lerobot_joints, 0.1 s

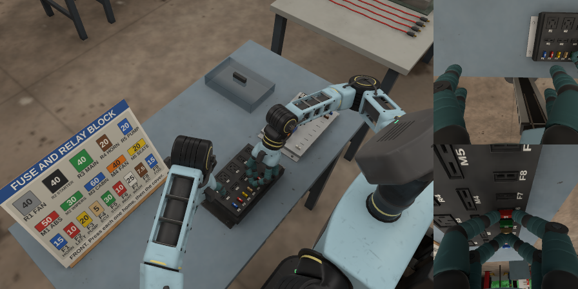R joints 65 46 -71 124 -95 75 74, 368 -34 72, -3 45 -89, -100 1 4, 13, tips 18 -14 129, 19 15 130, -19 6 129, -19 -5 129. L joints 121 57 -92 117 -64 103 -28, 379 203 254, 0 0 -100, 0 -100 0, 112, tips 19 66 131, 19 -66 131, -19 -66 131, -19 66 131. Torso joints 695. Base. Camera 96 441 1026, 39 -42 -82, -75 -66 -2
{"right_j1.pos": 64.8, "right_j2.pos": 46.0, "right_j3.pos": -70.5, "right_j4.pos": 124.0, "right_j5.pos": -94.8, "right_j6.pos": 75.0, "right_j7.pos": 74.4, "right_grip.pos": 12, "right_thumb_x.pos": 18.2, "right_thumb_y.pos": -14.0, "right_thumb_z.pos": 129.0, "right_index_x.pos": 18.6, "right_index_y.pos": 15.2, "right_index_z.pos": 130.0, "right_middle_x.pos": -18.6, "right_middle_y.pos": 5.8, "right_middle_z.pos": 128.9, "right_ring_x.pos": -18.6, "right_ring_y.pos": -4.5, "right_ring_z.pos": 128.9, "left_j1.pos": 121.3, "left_j2.pos": 56.8, "left_j3.pos": -92.4, "left_j4.pos": 116.5, "left_j5.pos": -63.7, "left_j6.pos": 103.3, "left_j7.pos": -27.5, "left_grip.pos": 100, "left_thumb_x.pos": 18.6, "left_thumb_y.pos": 66.1, "left_thumb_z.pos": 131.0, "left_index_x.pos": 18.6, "left_index_y.pos": -66.0, "left_index_z.pos": 131.1, "left_middle_x.pos": -18.6, "left_middle_y.pos": -66.0, "left_middle_z.pos": 131.1, "left_ring_x.pos": -18.6, "left_ring_y.pos": 66.1, "left_ring_z.pos": 131.0, "t1.pos": 695.3, "forward.pos": 0.0, "left.pos": 0.0, "turn_left.pos": 0.0}

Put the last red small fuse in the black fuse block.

{"right_j1.pos": 64.8, "right_j2.pos": 46.1, "right_j3.pos": -70.2, "right_j4.pos": 124.1, "right_j5.pos": -94.3, "right_j6.pos": 75.1, "right_j7.pos": 74.3, "right_grip.pos": 15, "right_thumb_x.pos": 18.2, "right_thumb_y.pos": -17.0, "right_thumb_z.pos": 129.0, "right_index_x.pos": 18.6, "right_index_y.pos": 18.2, "right_index_z.pos": 130.0, "right_middle_x.pos": -18.6, "right_middle_y.pos": 8.8, "right_middle_z.pos": 128.9, "right_ring_x.pos": -18.6, "right_ring_y.pos": -7.6, "right_ring_z.pos": 128.9, "left_j1.pos": 121.4, "left_j2.pos": 56.9, "left_j3.pos": -92.4, "left_j4.pos": 116.6, "left_j5.pos": -63.6, "left_j6.pos": 103.4, "left_j7.pos": -27.5, "left_grip.pos": 100, "left_thumb_x.pos": 18.6, "left_thumb_y.pos": 66.1, "left_thumb_z.pos": 131.0, "left_index_x.pos": 18.6, "left_index_y.pos": -66.0, "left_index_z.pos": 131.1, "left_middle_x.pos": -18.6, "left_middle_y.pos": -66.0, "left_middle_z.pos": 131.1, "left_ring_x.pos": -18.6, "left_ring_y.pos": 66.1, "left_ring_z.pos": 131.0, "t1.pos": 695.1, "forward.pos": 0.0, "left.pos": 0.1, "turn_left.pos": 0.0}
